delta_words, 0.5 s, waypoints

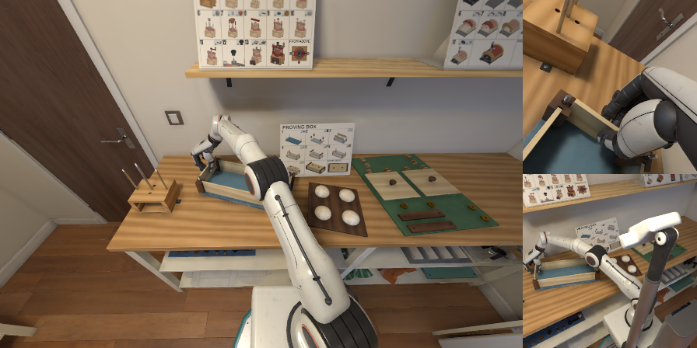R -289 637 696, 6 100 -1, -97 6 24, 3, tips 22 54 177, 34 78 178, 8 77 178, -15 61 79, -31 59 72. Base. Head 0 44. Camera 1615, 0 70 72, 100 0 0

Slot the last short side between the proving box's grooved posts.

R down 25 tipaway 0 close 3t501513496i499494497m500492496r500500499l501500500 B500500500
